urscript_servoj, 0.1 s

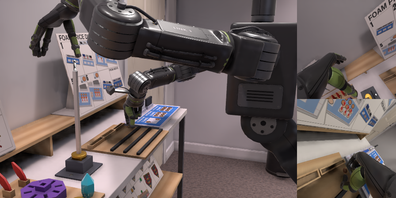R joints 67 26 -85 100 39 -112 125, 484 -143 11, 0 0 -100, 55 -83 0, 17, tips 17 24 107, 17 70 108, 6 43 74, -10 40 66, -21 39 59. L joints 102 40 -71 91 71 -92 48, 563 191 324, 0 0 -100, -100 0 0, 96, tips 15 12 123, 21 -106 124, 4 -106 125, -13 -107 122, -28 -104 102. Torso joints 355. Base. Camera 45 958 395, 30 -93 -22, -95 -31 1
servoj([1.1683, 0.4548, -1.4757, 1.7534, 0.6818, -1.9508, 2.1743]) # right
rq_move(209) # right
set_thumb([0.017, 0.024, 0.107]) # right
set_index([0.017, 0.070, 0.108]) # right
set_middle([0.006, 0.043, 0.074]) # right
set_ring([-0.010, 0.040, 0.066]) # right
set_little([-0.021, 0.039, 0.059]) # right
servoj([1.7719, 0.6986, -1.2425, 1.5898, 1.2351, -1.6065, 0.8306]) # left
rq_move(0) # left
set_thumb([0.015, 0.012, 0.123]) # left
set_index([0.021, -0.106, 0.124]) # left
set_middle([0.004, -0.106, 0.125]) # left
set_ring([-0.013, -0.107, 0.122]) # left
set_little([-0.028, -0.104, 0.102]) # left
set_torso([0.355])
set_base([0.000, 0.000, 0.0000])

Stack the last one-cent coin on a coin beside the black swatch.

servoj([1.1682, 0.4548, -1.4787, 1.7499, 0.6843, -1.9440, 2.1750]) # right
set_middle([0.006, 0.044, 0.074]) # right
set_ring([-0.010, 0.040, 0.065]) # right
set_little([-0.021, 0.039, 0.060]) # right
servoj([1.7728, 0.6977, -1.2422, 1.5877, 1.2357, -1.6070, 0.8295]) # left
set_base([0.000, 0.000, 0.0003])
